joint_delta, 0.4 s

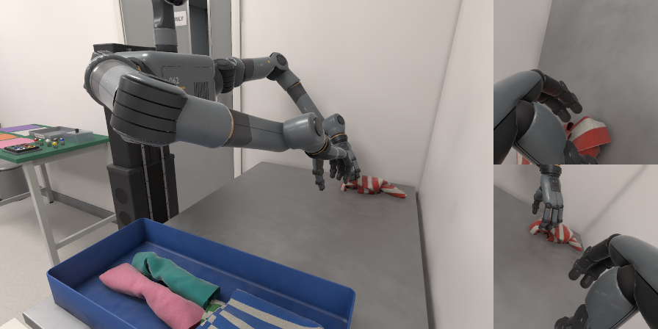R joints 73 47 -86 112 55 -26 28, 522 104 969, 9 22 -97, 36 90 24, 49, tips 16 14 124, 26 79 125, 6 80 125, -16 80 121. L joints 72 92 -123 87 4 28 50, 518 455 858, 17 14 -97, -52 85 3, 56, tips 17 -11 124, 27 -83 125, 6 -83 125, -16 -83 121. Torso joints 689. Base. Camera 658 -636 1260, -45 83 -32, 88 48 0

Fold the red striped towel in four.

R500501500501499500501501t500501500i500500500m500500500r500500500 L437445535441551517426501t500500500i500500500m500500500r500500500 B500500500
